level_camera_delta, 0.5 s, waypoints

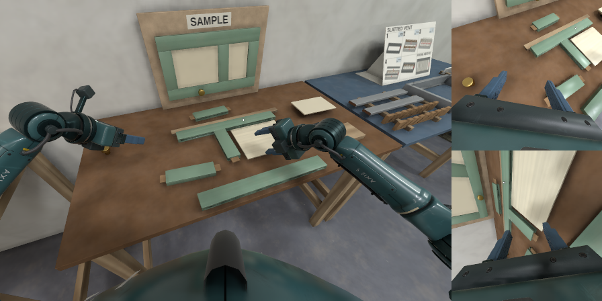R 126 401 444, -50 64 59, 53 76 -37, 64. L -286 350 413, 29 71 64, 91 0 -42, 80. Base. Head 0 45. Camera 489, 0 70 71, 100 0 0

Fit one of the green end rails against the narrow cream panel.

R436507482506438473503 L500500500500500500500 B500500500
